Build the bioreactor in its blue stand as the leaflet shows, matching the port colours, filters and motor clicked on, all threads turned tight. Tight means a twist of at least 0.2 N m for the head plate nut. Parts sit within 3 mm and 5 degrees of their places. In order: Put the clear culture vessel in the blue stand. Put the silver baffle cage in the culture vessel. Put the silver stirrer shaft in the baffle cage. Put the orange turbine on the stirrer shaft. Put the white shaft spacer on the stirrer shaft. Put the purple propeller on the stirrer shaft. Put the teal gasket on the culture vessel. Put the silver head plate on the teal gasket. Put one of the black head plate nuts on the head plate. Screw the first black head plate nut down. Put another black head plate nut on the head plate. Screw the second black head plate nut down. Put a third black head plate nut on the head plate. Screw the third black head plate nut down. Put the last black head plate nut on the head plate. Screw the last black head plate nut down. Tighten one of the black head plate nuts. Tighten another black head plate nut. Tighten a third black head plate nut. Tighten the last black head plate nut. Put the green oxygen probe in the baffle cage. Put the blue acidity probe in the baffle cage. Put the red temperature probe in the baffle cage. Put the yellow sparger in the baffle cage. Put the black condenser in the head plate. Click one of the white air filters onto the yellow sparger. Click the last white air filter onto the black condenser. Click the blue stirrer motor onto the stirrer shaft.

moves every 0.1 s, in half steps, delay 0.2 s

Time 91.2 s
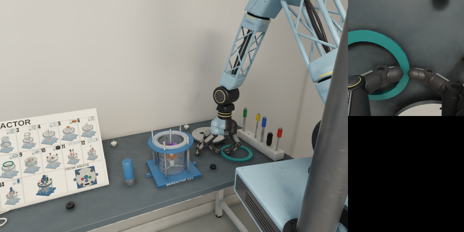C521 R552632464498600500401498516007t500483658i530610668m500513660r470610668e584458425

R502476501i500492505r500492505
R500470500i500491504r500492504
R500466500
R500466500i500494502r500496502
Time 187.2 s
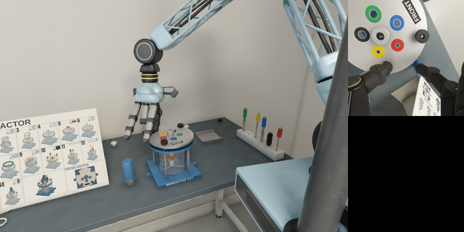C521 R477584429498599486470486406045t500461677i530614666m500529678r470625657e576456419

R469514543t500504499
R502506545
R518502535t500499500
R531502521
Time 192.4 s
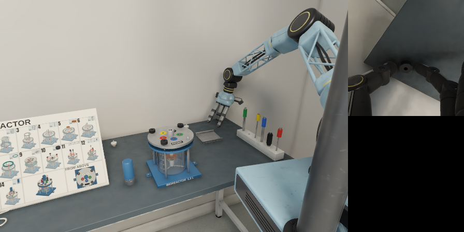C521 R568628558480598507448495415035t500470675i530614666m500528678r470625657e627503463

Rt500507501
R499506497t500504501m500494500
Rt500505500m500495500
Rt500503500m500499500
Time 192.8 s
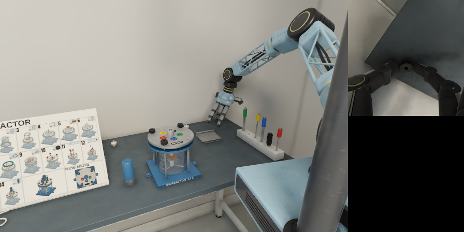C521 R568628558480598507448496415027t500473676i530624658m500523678r470625657e627503463

Rt500507498i500499501m500491497r500498502
Rt500514495i500496504m500481492r500494505
Rt500520492i500492507m500471486r500493506
Ri500491507m500473487r500493506
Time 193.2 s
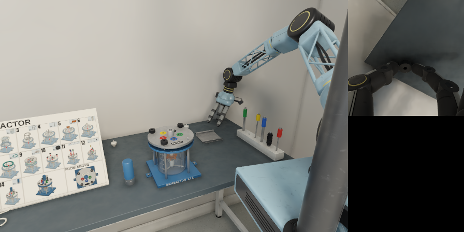C521 R568628558480598507448496415022t500475676i530624658m500520678r470624657e627502463

Rt500519493i500492506m500474488r500492506
Ri500492506m500475489r500492506
Ri500492505r500492506
Ri500492505r500492505
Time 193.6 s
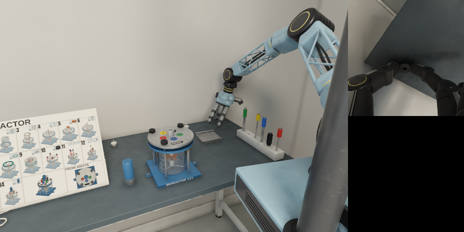C521 R568628558480598507448496415018t500476675i530614666m500518677r470615665e627503463

Ri500493504r500493504
R499500496i500493504r500497502
R506478483i500493504r500495503
R511450466
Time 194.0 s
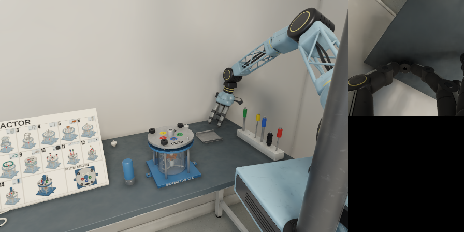C521 R568628558480598507448495415018t500476675i530605671m500518677r470605671e627503463

R518422439t500517494i500495502m500477490r500497502
R517416415t500515495m500480492r500498501
R506422397t500517494i500497501m500477490
R486430388t500519493i500497501m500474489r500500499
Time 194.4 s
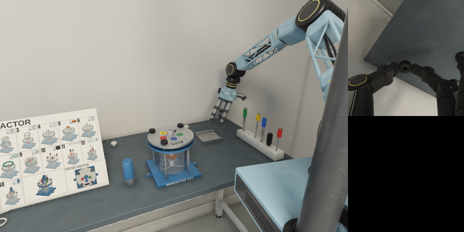C521 R571617549480598507448495415018t500476675i530598675m500518677r470603673e630494457

R468442386r500499500
R453450386r500498501
R445458385498500499500t500518493m500474488r500495502
R439462385
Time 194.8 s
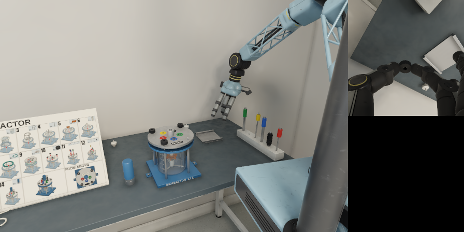C521 R567604527480598507448496415018t500477675i530595676m500518677r470601674e631474441

R434466386
R436468386r500497501
R434466388
R434466388
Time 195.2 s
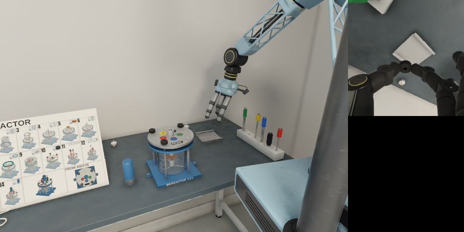C521 R555596504480598508448496415018t500477675i530595676m500518677r470596676e625460426

R434466388
R436468387
R436466386500500500500
R436466388
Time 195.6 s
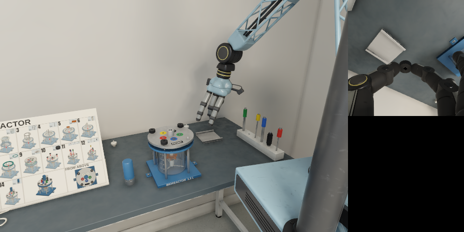C521 R542590480481598507447496415018t500477675i530595676m500518677r470594676e616449411

R434466388
R435468388
R436468388
R434470388
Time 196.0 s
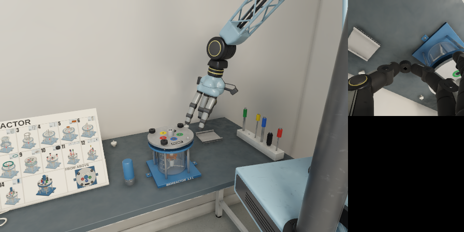C521 R529583457481598508447497415018t500477675i530595676m500518677r470594676e607441392

R432474387
R437484391
R453510419499498502500
R471534453
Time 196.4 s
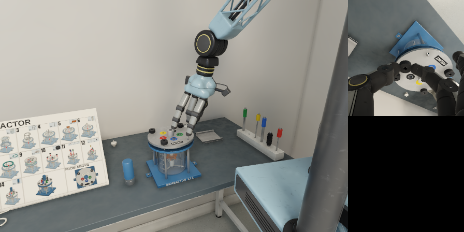C521 R516577434481598509447497415018t500477675i530595676m500518677r470594676e598437372

R488532486
R495512496
Rt500513496i500499501m500481493
Rt500507498i500498501m500489497r500499501
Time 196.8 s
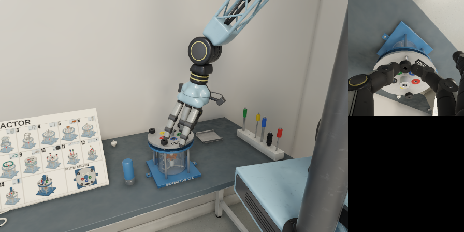C521 R511582426481598508448497415018t500477675i530595676m500518677r470594676e596437372

Ri500499500
Rm500489496
R500502500496500499500
R501508503492500498500e512506546
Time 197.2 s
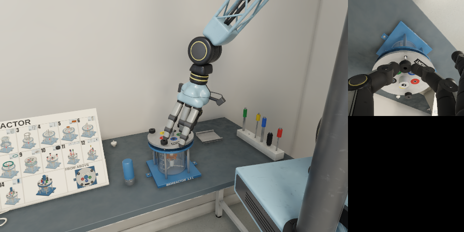C521 R511582426481598508448497415020t500476676i530593677m500519678r470594677e596437373

R501514504492500498500t500507498i500501500m500490496r500501499
R501516503
R500518500498500499500
R500518500
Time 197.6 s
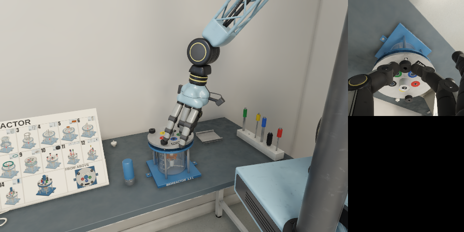C521 R511584426482598504448494415020t500476676i530594676m500519678r470594677e598438380

R501514503
R500506500
Rt500509497m500485495
Rt500511496m500482493
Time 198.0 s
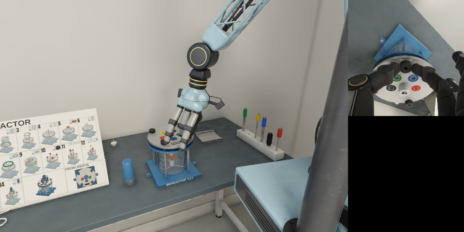C521 R511587426482598504448494415019t500477675i530594676m500520678r470594676e598439385

Rt500513496m500479492
Rt500506498m500489496
Rt500499500m500500501
Rm500501500
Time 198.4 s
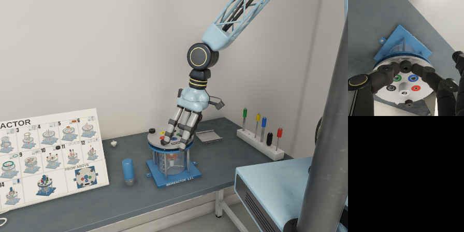C521 R511587426482598504448494415018t500477675i530594676m500519677r470594676e598439385

Rt500499500m500501500
Rt500499500m500501499
Rt500498500m500501500
Rt500495500i500502499m500505500r500502499
Rt500492500i500515492m500507500r500515492
Rt500494500i500517491r500517491
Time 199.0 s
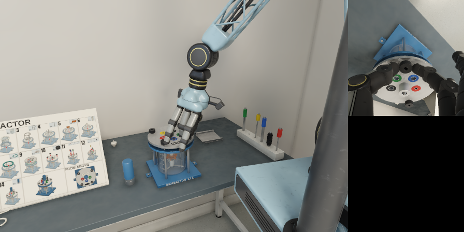C521 R511587426482598504448494415023t500475675i530594676m500522678r470594676e598439385

Rt500497500i500517490m500504500r500517490
Ri500516489r500515490
Ri500514490r500513490
R500498500496500499500i500510492r500510492
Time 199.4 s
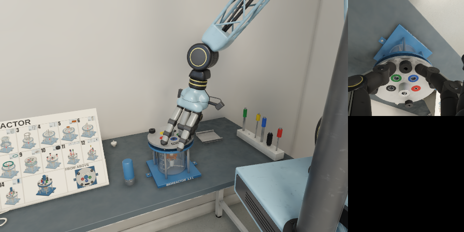C521 R511587426482598504448494415036t500469675i530610668m500528678r470610668e598439385

R500496500491500495500r500506495
R499494502486500491500i500502498
R497492503483498488500i500504496
R497492503483498488500
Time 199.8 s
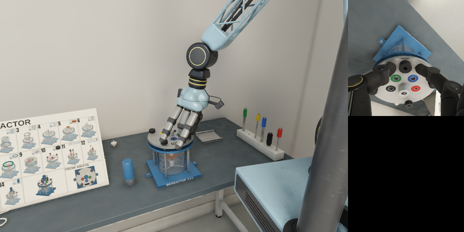C521 R511587426483599501448492415037t500469675i530622660m500529678r470623658e598440387

R497494501485498489500
R498496499488498492500i500505496
hold
Ri500503497
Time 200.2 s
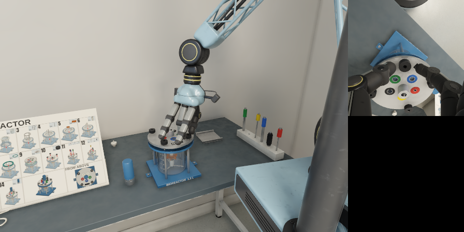C521 R511585426491599490448487416037t500469675i530621660m500529678r470624657e599443397

hold
hold
R504500476
R507500452
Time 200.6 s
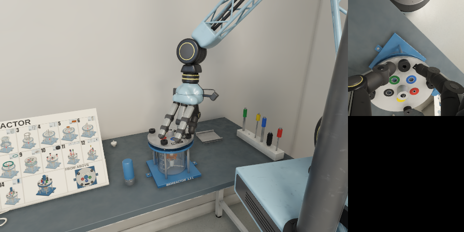C521 R511585426493599487448485416037t500469675i530625657m500529678r470624657e598444400

R504496442
R491494451t500503500
R471490465t500506500
R459486478
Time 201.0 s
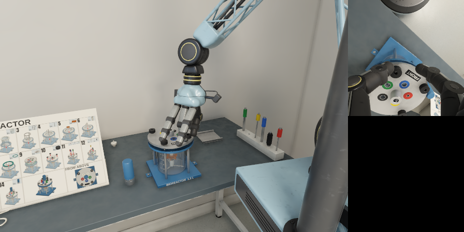C521 R512584419493599487448486416041t500464676i530625657m500529678r470624657e598441394

R456490500t500505499
R462500521t500502500
R477510539t500499500
R493514546
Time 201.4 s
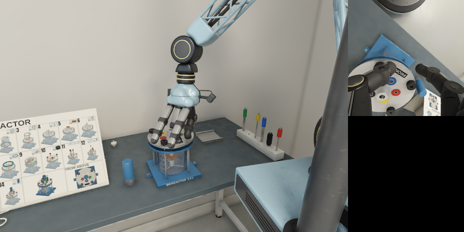C521 R505582414493599487448486416036t500470676i530625657m500529678r470624657e595442394

R510512539
R525510531
R537506514t500494501
R544506495t500493502
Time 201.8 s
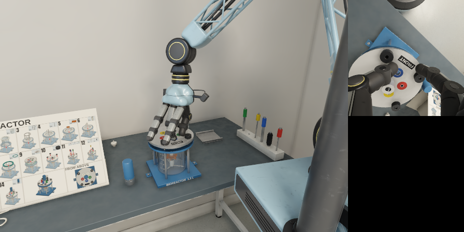C521 R502584422493599487448485416032t500473675i530625657m500529678r470624657e594445403

R544504476t500492502
R534506461
R515504454t500499501
R496496454t500502500
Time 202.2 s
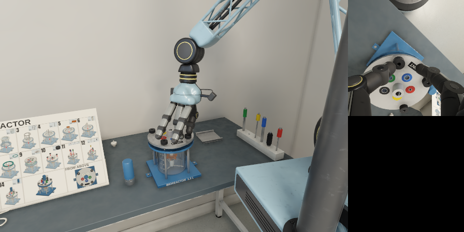C521 R509584423493599488449486415039t500466676i530625657m500529678r470624657e598443398

R474490464t500505500
R459486476t500507499
R454492500t500508499
R455500521t500507499
